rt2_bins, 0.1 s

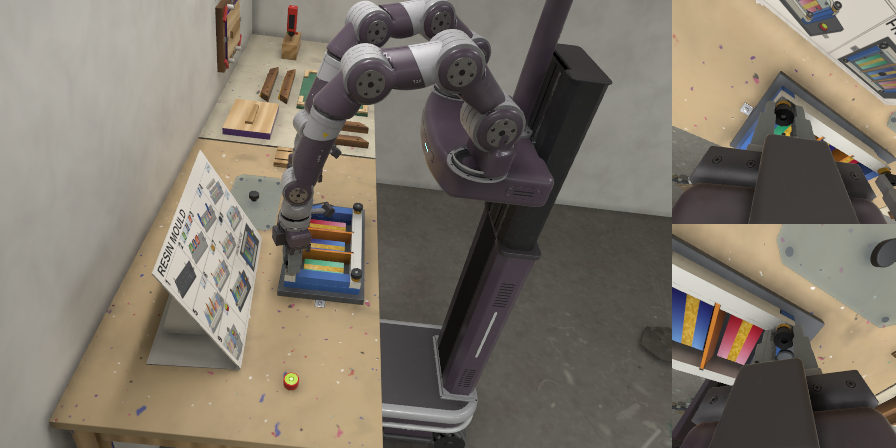R 438 -7 88, 0 -1 -100, 65 -76 0, 26. L 437 259 86, 0 0 -100, 44 -90 0, 25. Base. Camera 376 1143 922, -3 -78 -62, -99 -5 11

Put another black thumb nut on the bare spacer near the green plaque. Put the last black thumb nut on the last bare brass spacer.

0 128 128 128 128 128 86 210 128 128 128 128 129 85 213 128 128 128
